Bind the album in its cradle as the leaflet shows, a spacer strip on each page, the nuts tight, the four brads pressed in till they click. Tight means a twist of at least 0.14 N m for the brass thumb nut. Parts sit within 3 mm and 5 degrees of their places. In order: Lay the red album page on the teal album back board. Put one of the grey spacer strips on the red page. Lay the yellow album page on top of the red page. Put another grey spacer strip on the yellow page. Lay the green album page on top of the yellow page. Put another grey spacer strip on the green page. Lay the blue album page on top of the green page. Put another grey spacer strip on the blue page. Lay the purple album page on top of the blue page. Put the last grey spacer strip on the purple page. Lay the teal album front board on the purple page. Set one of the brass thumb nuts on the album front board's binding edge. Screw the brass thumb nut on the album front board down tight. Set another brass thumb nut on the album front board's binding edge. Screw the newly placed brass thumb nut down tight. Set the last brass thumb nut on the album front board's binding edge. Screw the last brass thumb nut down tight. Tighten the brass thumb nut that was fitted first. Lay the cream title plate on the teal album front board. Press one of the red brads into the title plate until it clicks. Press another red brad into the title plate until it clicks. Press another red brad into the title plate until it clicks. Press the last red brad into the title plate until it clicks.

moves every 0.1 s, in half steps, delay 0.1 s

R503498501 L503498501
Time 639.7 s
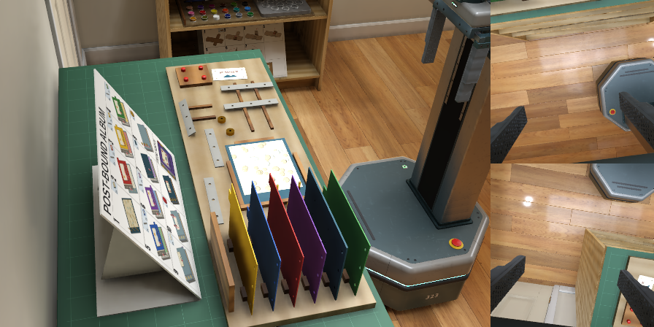C541 R516651675500600500524500403128e556598748 L604655490500600500476500597128e680599455

B501503500
B504511502
R502498499 B507522504
B511534505
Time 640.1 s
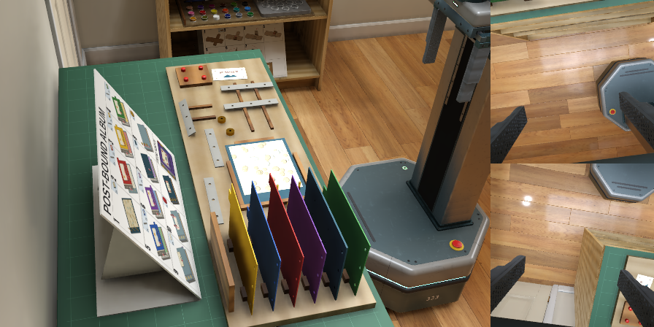C541 R515651671500600499524499403128e555598743 L604654487500600499476501597128e681599450

B514543506
B517551508
B519557509
B520561509
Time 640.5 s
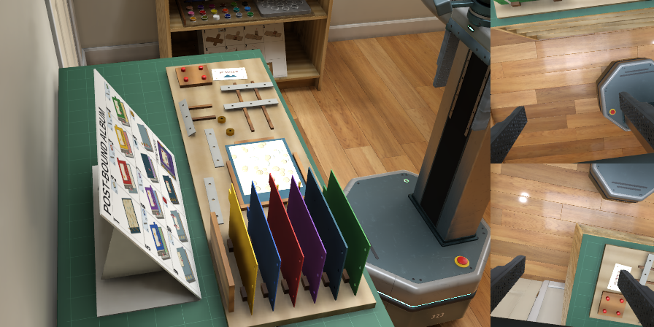C541 R513651643500600500526500404128e550598718 L606655462500600500473500596128e683599428

B520563509
B520563510
B520560509
B518555508
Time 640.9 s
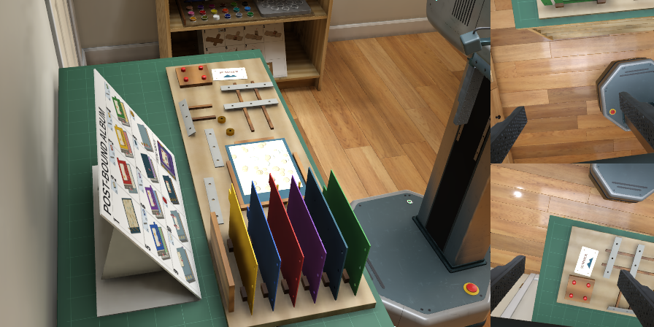C541 R510651611500600500529500404128e546598687 L608655432500600500471500596128e686599401

B516549508
L503496508 B514542507
B511532505
B507521503
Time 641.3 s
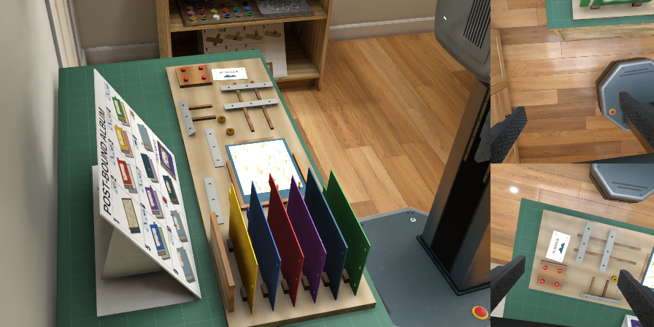C541 R509651588500600500531500405128e543598666 L610655411500600500469500595128e689599382

B503509502
hold
hold
hold
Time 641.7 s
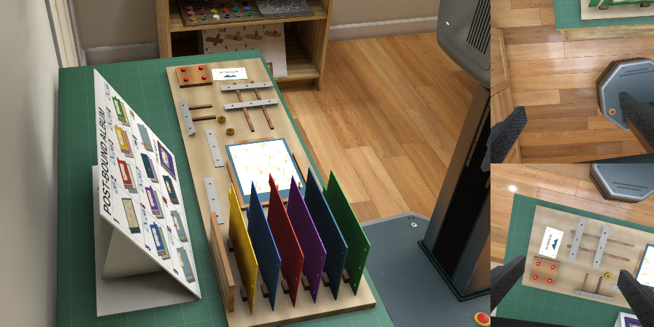C541 R509651587500600500531500405128e543598663 L611654410500600500469500595128e690599380

hold
R501498494
hold
hold
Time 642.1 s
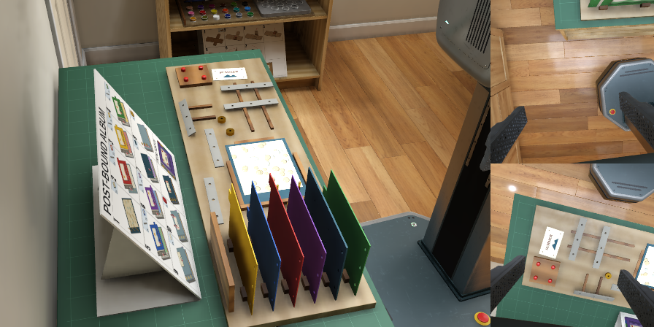C541 R509651586500600500531500405128e542598663 L611655409500600500468500595128e690599380

hold
hold
hold
hold
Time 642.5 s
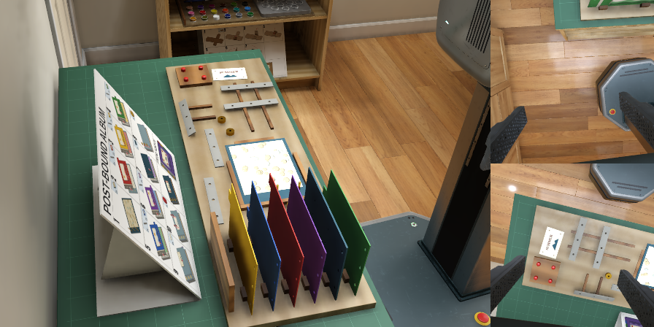C541 R509651586500600500531500405128e543598663 L611655409500600500469500595128e690599380

R494508477494506509460 L481500504503500501500
R487518453489510520460 L457500508507502503500
R476530422484518533460 L425500515512502504500e444396517
R468538401479522544460 L400500517515504504500
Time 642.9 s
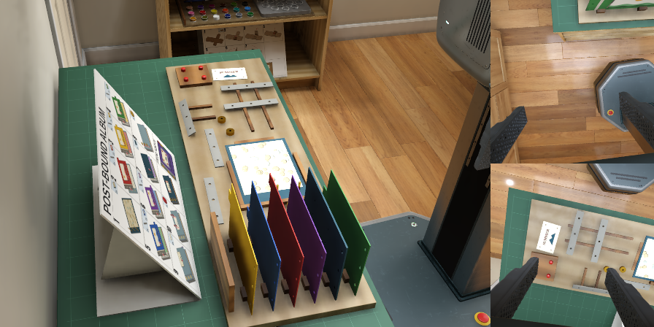C541 R507653580492600496527499404087e541599662 L606655410500600503469497595128e686592381

R463542382475528551460 L378500520519504506500
R461546369471530556470 L363502523520506508500
R459546358467532561500e443518427 L353502526521506510500
R458546354465532563500 L350502525522506511500
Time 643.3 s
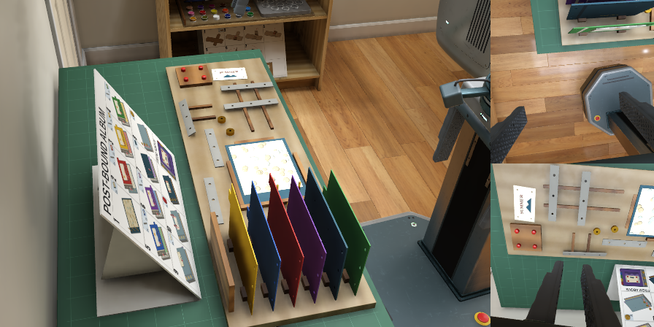C541 R500661561462592488512492401026e535600654 L585655413498599513472487595128e669576384

R460546353464532564500 L347502525522504511500
R462544352464530564500 L348502526524504510500
R468542354462530555500 L350500525523504509500
R477538360460530544500 L356500523521504510500
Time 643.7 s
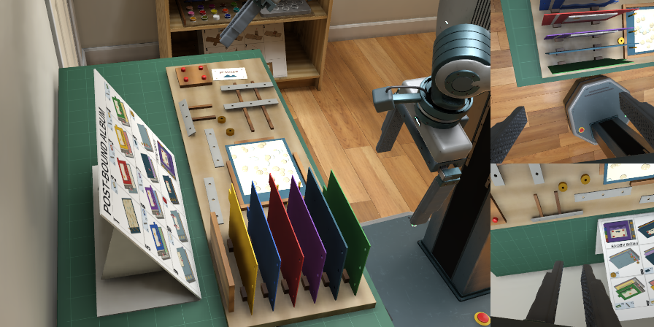C541 R493669538432571483500476403026e522608632 L562656417495597526475474593128e647572386

R492538372459530521500 L377498521518504509500
R509536382457528493500 L408498517515502507500
R526536393453524467500 L441496513509502506500
R538534399451520446500e493546461 Le469508504
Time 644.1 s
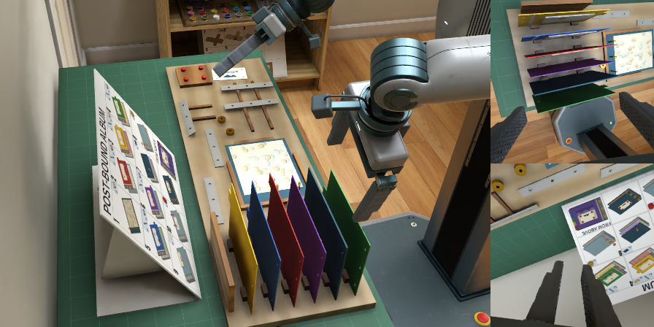C541 R492675519427565479485455412026e516620613 L544656419493594534478465591128e633573388

R545532404449516433500e498542482
R548530404448514427500
R550528403445514424500
R552524402444514422500
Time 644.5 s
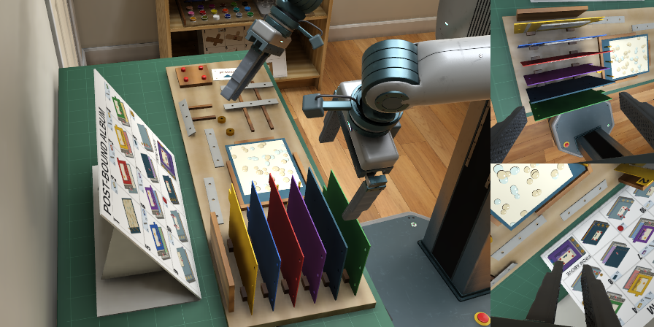C541 R500681503452580465458444429026e515627610 L543656420492593535478464591128e632574388

R552522402444514422500 L499498503
R552518402444514422500
R549516401444514422500
R549514401445514424500
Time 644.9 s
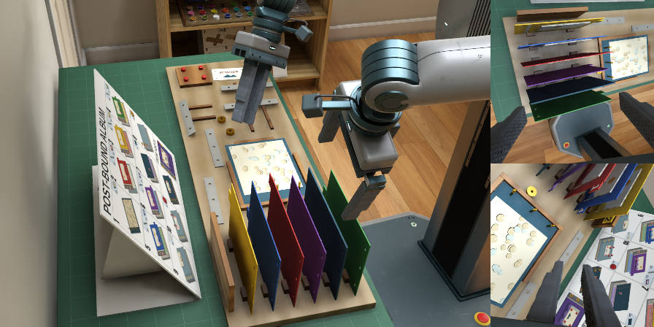C541 R507684487483581443430450449026e517640609 L543656420492593535478464591128e632574388

R547512402445514424500
R545510404445514424500
R542506406445514424500e536616475
R539506408446514425500e543618468
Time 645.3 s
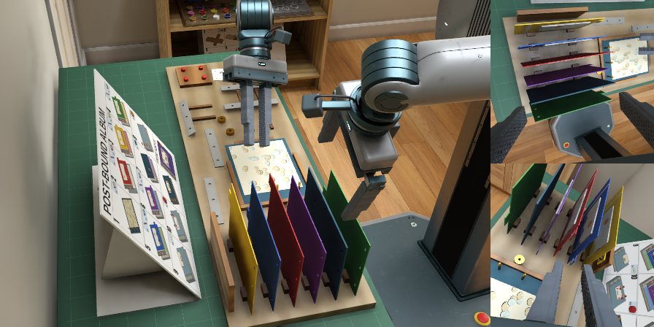C541 R515687471509563423410473467026e520657606 L543656420492593535478464591128e632574388

R532502423454512437500
R524502443464510452500
R514500464477508470500
hold
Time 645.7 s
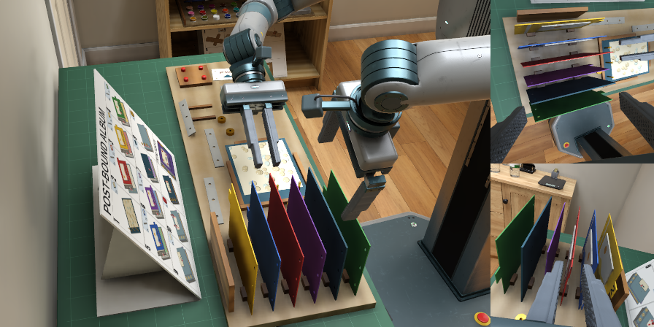C541 R519687460520541411403495476026e526671602 L543656420492593535478464591128e632574388

R505498494
R503498501496502498500
hold
hold
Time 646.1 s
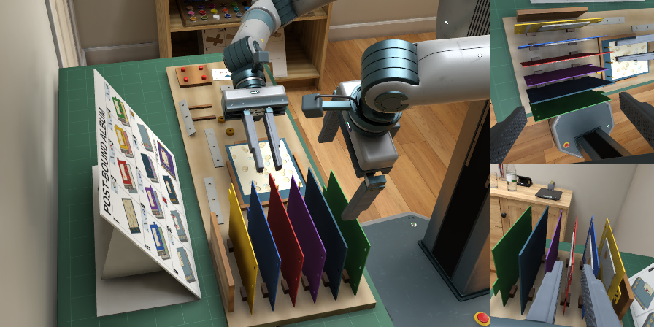C541 R519688459520538410403497477026e527673602 L543656420492593535478464591128e632574388

hold
hold
R502496503
R503494505 L503496505
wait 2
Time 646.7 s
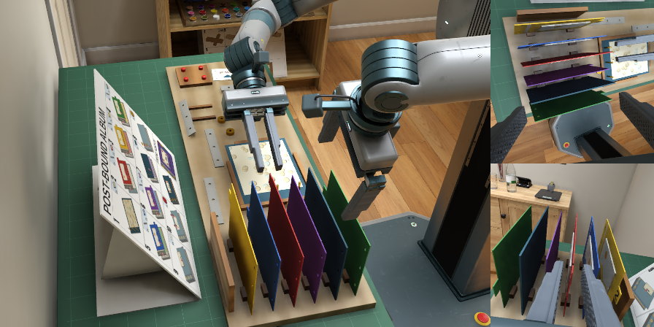C541 R520687459520537410403497477026e527673602 L543656420492593535478464591128e632573388

hold
R503498501 L502496503
R504504492
R507510478
R511520459
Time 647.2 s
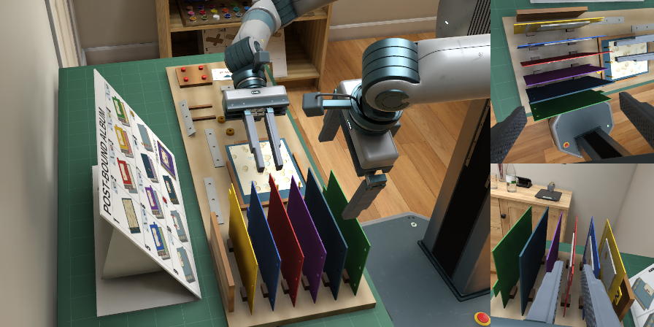C541 R520688458520537410403497477026e527673601 L543656420492593535478464591128e632573388

R512524443
R512524446
R509518457
R506510477 L502498503
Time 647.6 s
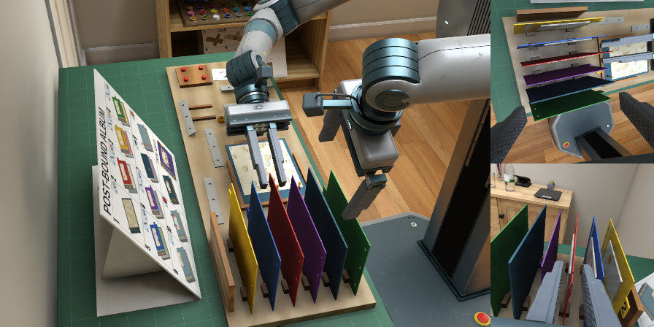C541 R521692449521537410403498477026e528675593 L543656420492593535478464591128e632573388

hold
hold
R501498502498500501474
hold
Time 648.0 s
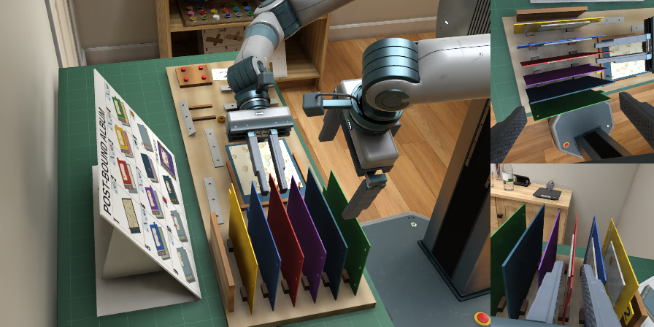C541 R522693448520537409403497477021e529676591 L543656420492593535478464591128e632573388

hold
hold
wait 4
R502478503500500500500
R501456509
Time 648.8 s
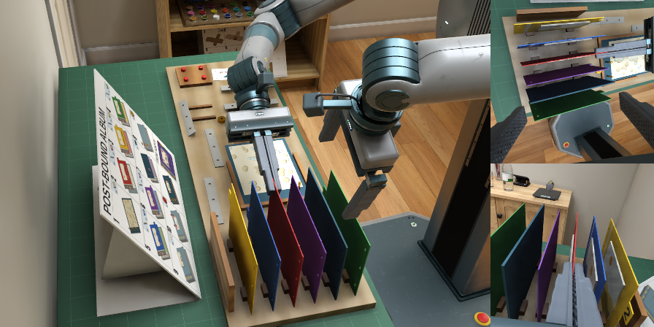C541 R522692448520537409403497477001e529676591 L543656420492593535478464591128e632573388

R497430521
R492420542
R483430575501500497500
R475450609
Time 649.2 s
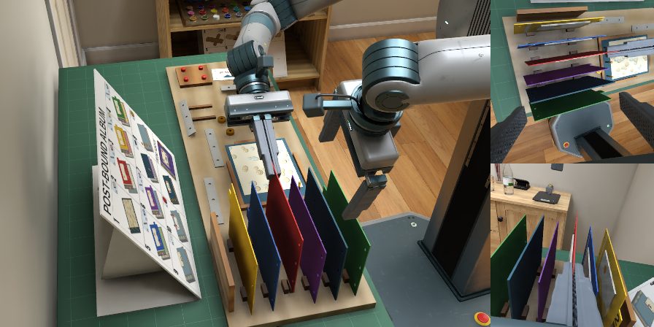C541 R520682453520538410403497477001e525670596 L543656420492593535478464591128e632573388

R469472640
R466484656
R465492665499498498500
R465496665
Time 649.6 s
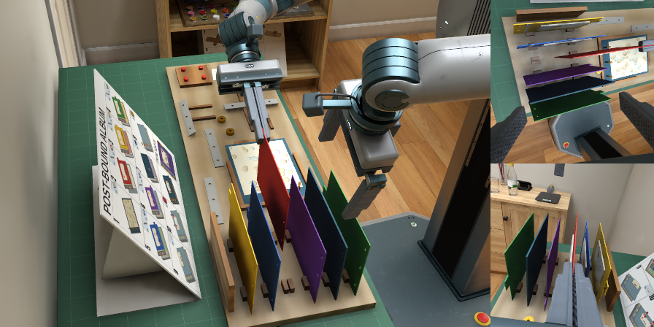C541 R515678476520538410403499478001e527668616 L543656420492593535478464591128e632573388

R463498659502498492500
R465502647504500485500
R465506623510500469500
R467510597515500451500
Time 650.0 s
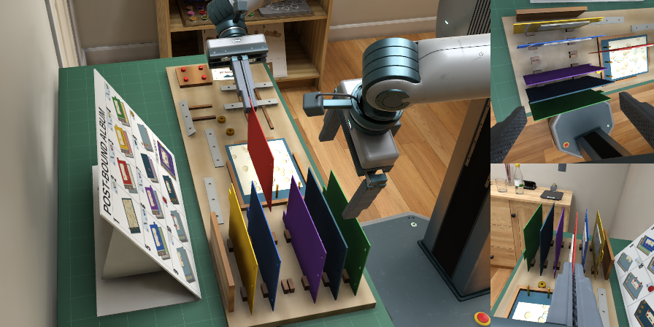C541 R509679499523538410403506478001e533667634 L543656420492593535478464591128e632573388

R471514571520502433500
R473516550525502423500
R477520537527504416500
R479526529529504412500
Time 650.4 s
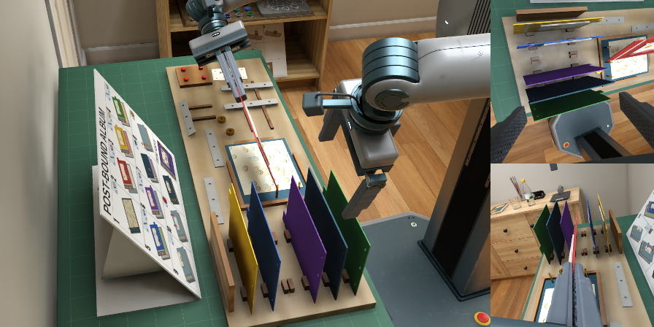C541 R504681509537537415413546482001e531665633 L543656420492593535478464591128e632573388

R487540523530506409500
R490552517528506410500
R498568511529508412500
R500578507528508413500
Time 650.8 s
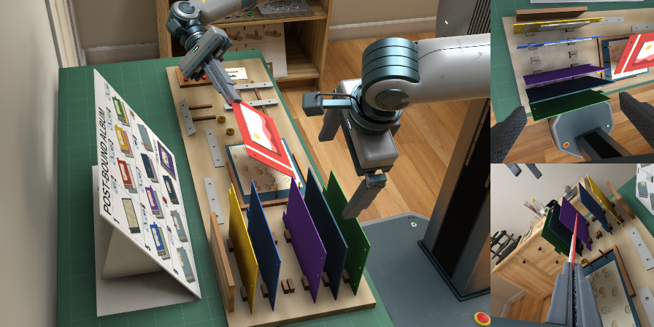C541 R502689512551528419446584494001e529667625 L543656420492593535478464591128e632573388

R505582504527508419500
R505580504526508424500
R505568504521508439500
R505550504517506457500
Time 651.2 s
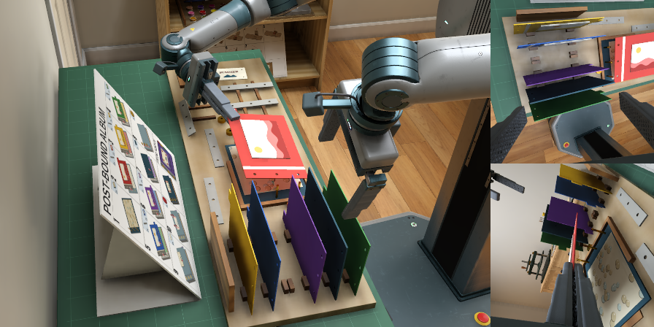C541 R502702512557516420486599509001e530674617 L543656420492593535478464591128e632573388

R504528502510504476500
hold
hold
hold
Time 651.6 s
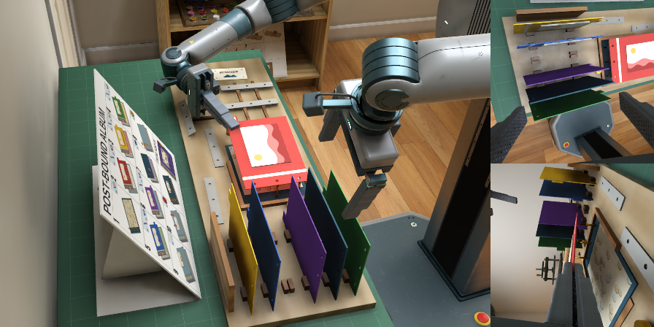C541 R502706512557513419496599514001e531675615 L543656420492593535478464591128e632573388

hold
R506504501497500499500
R507508500
R507510500
R504506502
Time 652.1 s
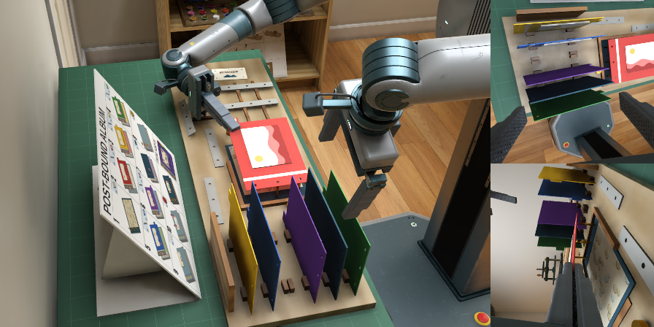C541 R503707512557512419497599513001e531676615 L543656420492593535478464591128e632573388

R503506501499500498500
R501506502
R503508501503500501500
R503508501506500501500
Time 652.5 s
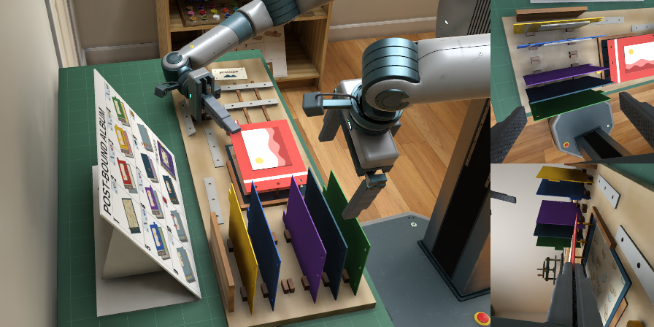C541 R503708512557512419497599513001e531677614 L543656420492593535478464591128e632573388

R503510501511500502500
R503512498515502504500
R503512498515500504500
R503512498515500504500
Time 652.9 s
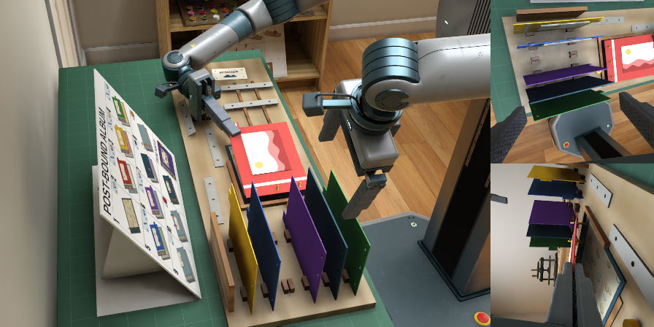C541 R503710512557519420495598520001e531675615 L543656420492593535478464591128e632573388

R503508498511500502500e489484495
R502504499
hold
R501498502
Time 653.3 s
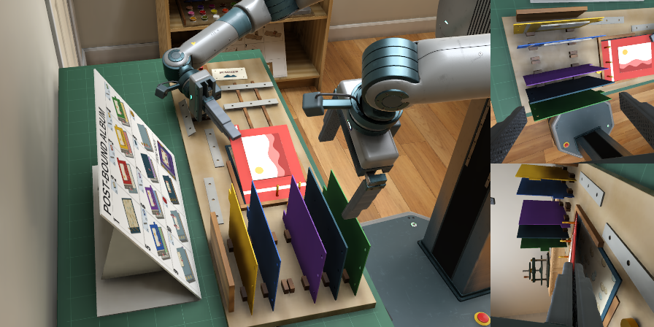C541 R503712511557523421495597525001e530673616 L543656420492593535478464591128e632573388

hold
hold
R502498503500500500518
hold
hold
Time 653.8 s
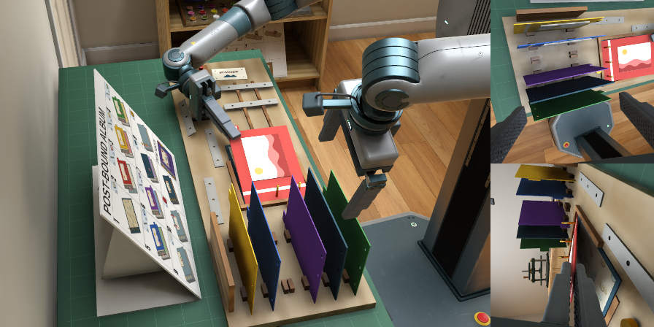C541 R503712511557523421495597525019e530673616 L543656420492593535478464591128e632573388

R503498501
R501504504503500508500
R497514514510498518500
R490520528518496529500
R483524546522496536500
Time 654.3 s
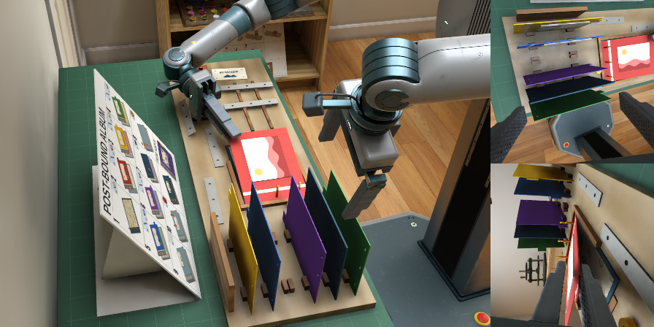C541 R503713512556528422490596527019e529671618 L543656420492593535478464591128e632573388

R477516559524496535514
R478506571525500526500
R491492579532506522500
R507480585546514524500
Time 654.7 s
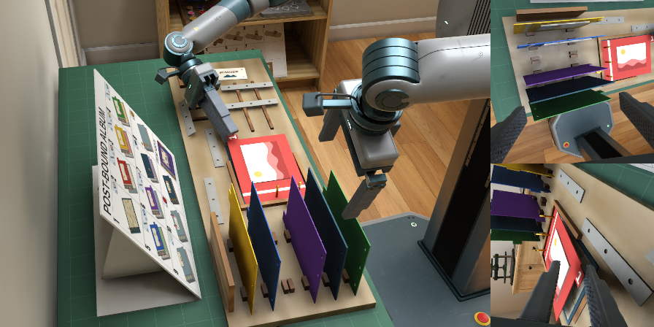C541 R499716521550547428473588539034e528664627 L543656420492593535478464591128e632573388

R523474591561520529500
R533476598570524532500
R539484604577526535500
R542496607580528535500
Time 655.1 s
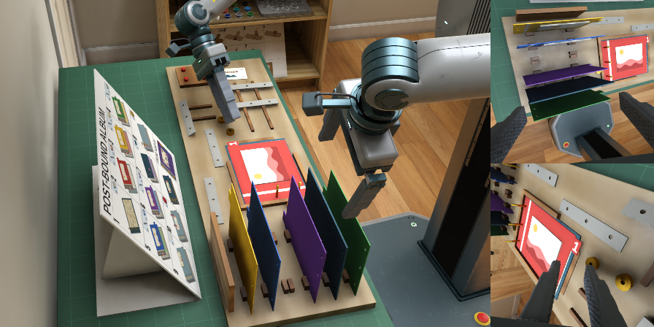C541 R503713536534576444467565568033e529646643 L543656420492593535478464591128e632573388

R540504608580528535500
R539510607577528535500
R533510598570524532500
R525506580557520527500
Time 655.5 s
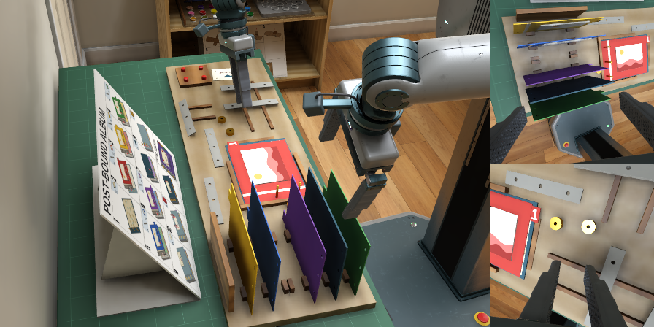C541 R509714552511597478471524592033e529634647 L543656420492593535478464591128e632573388

R518502555540514519500
R510500532524508510500
R506500515
hold
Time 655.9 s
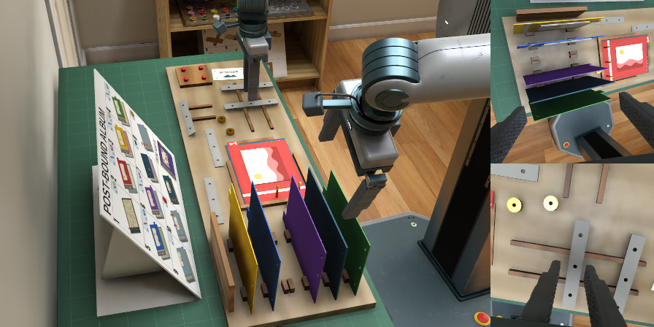C541 R512715561500600498477501597033e527632644 L543656420492593535478464591128e632573388

hold
hold
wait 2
R503500501
hold
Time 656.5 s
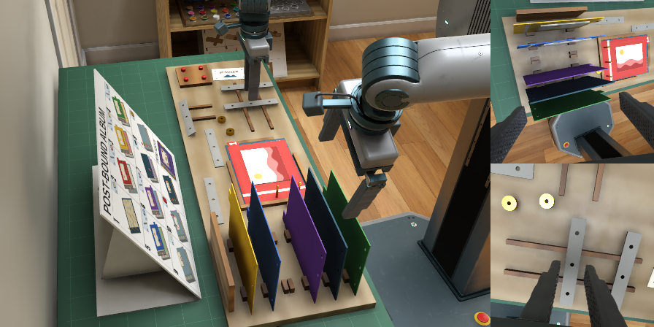C541 R512715561500600500477500597033e527632644 L543656420492593535478464591128e632573388

R502500499
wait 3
R502512503
R503526505
R505538504
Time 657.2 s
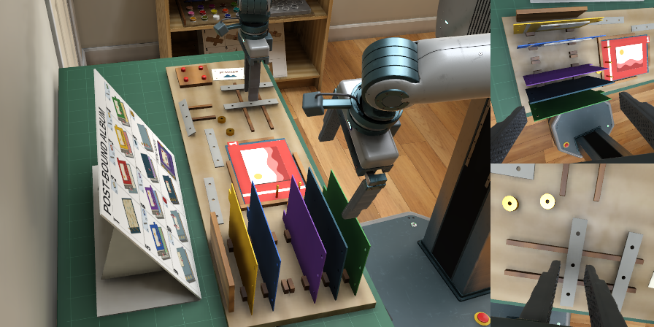C541 R512716561500600500477500597033e527633643 L543656420492593535478464591128e632573388

R504540502e498514494
R504532502e498512494
R501520502
hold
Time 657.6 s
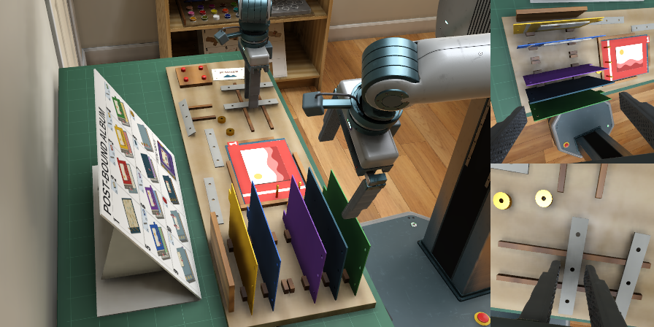C541 R512722561500600500477500597033e527635643 L543656420492593535478464591128e632574388

R503502501
hold
R503498501500500500466
hold
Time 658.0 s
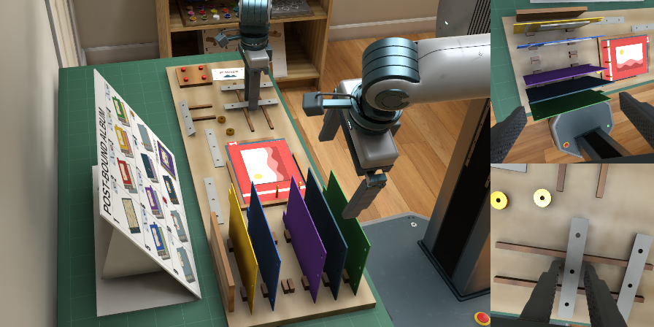C541 R512723561500600500477500597029e527635643 L543656420492593535478464591128e632574388

R501498502
hold
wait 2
R503484501
R504470495
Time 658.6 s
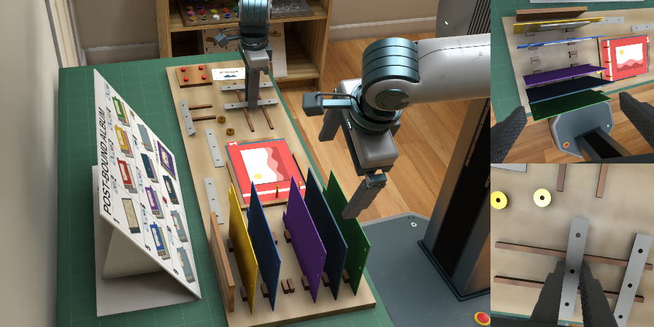C541 R512722561500600500477500597021e527635643 L543656420492593535478464591128e632574388

R506454474
R510448444
R515450405
R521458374e452488380
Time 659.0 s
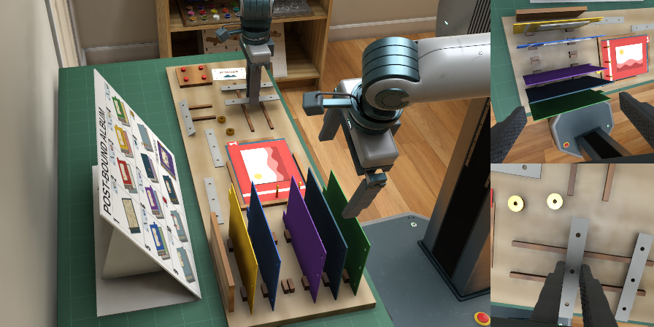C541 R513715554500600500477500597021e524633637 L543656421492593535478464591128e632574388

R524470355e452494359
R528476345e457494348
R528486343
R527492341
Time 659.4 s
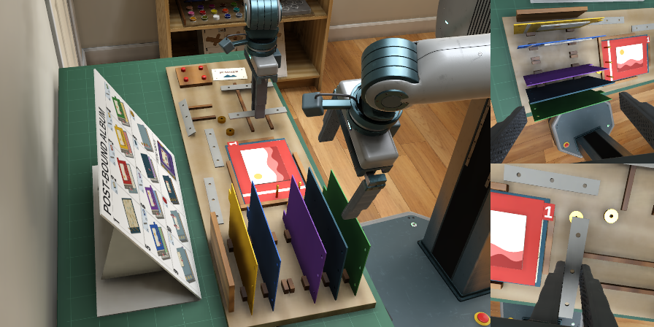C541 R517711531500600501477499597021e516632614 L543656420492593535478464591128e632573388

R529498340
R529502340
R528504343
R528504343
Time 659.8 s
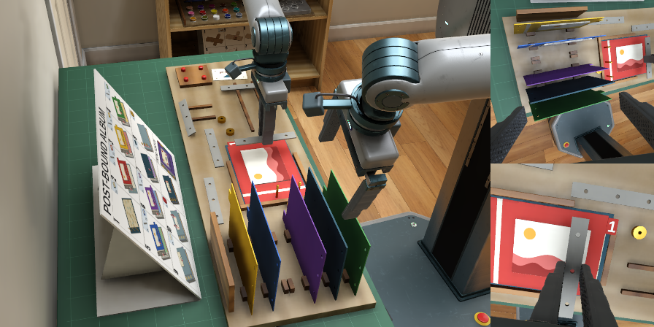C541 R521711505501600501477499597021e515634589 L543656420492593535478464591128e632573388

R526502347
R526502357
R520502384
R516500417
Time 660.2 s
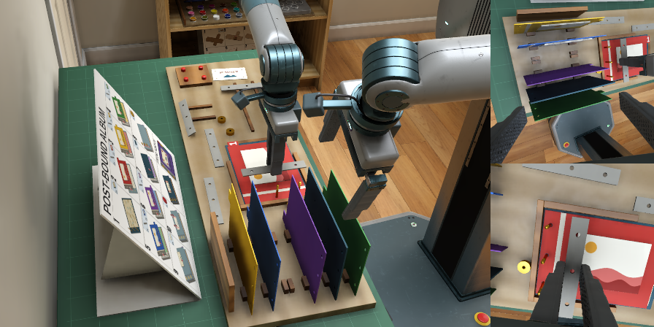C541 R525712482501600501477499597021e519635566 L543656420492593535478464591128e632573388

R507500454
hold
hold
hold
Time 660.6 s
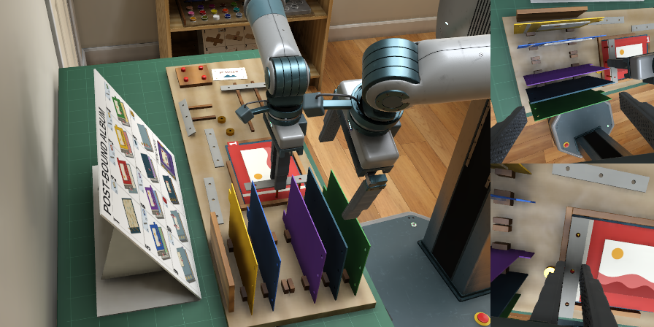C541 R525712476500600500477500597021e520636560 L543656420492593535478464591128e632573388

R503498501
hold
hold
R503498505
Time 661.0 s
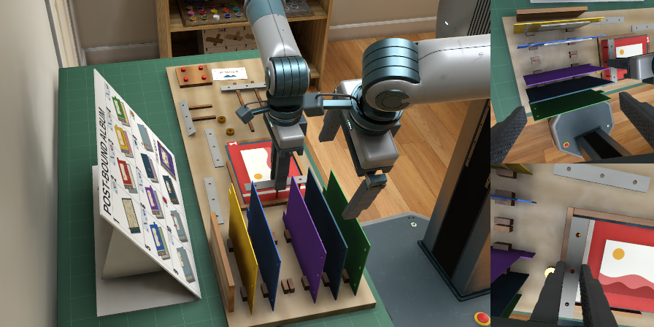C541 R526712475500600500477500597021e520636560 L543656420492593535478464591128e632573388

R502500506
R502502506
R502504506
R502506503
